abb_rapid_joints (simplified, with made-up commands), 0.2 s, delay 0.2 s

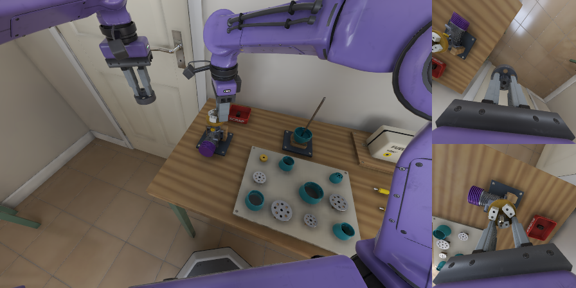R joints 152 1 29 81 12 -89 143, 518 -76 133, 0 0 -100, 100 5 0, 34. L joints 148 9 32 65 13 -110 60, 554 147 210, 0 0 -100, 0 100 0, 21. Torso joints 563. Base. Head -7 50. Camera 127 -9 454, 64 -8 -77, -12 -99 0
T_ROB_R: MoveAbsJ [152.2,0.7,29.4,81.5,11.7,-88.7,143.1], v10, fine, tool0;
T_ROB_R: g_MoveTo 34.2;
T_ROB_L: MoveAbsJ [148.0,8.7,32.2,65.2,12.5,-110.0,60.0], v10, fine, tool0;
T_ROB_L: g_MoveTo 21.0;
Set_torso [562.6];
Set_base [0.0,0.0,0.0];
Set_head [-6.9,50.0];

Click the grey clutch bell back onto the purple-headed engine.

T_ROB_R: MoveAbsJ [152.4,0.7,29.5,80.8,12.3,-89.7,143.4], v20, fine, tool0;
T_ROB_L: MoveAbsJ [148.0,8.7,32.2,65.2,12.6,-110.0,60.1], v10, fine, tool0;
T_ROB_L: g_MoveTo 0.0;
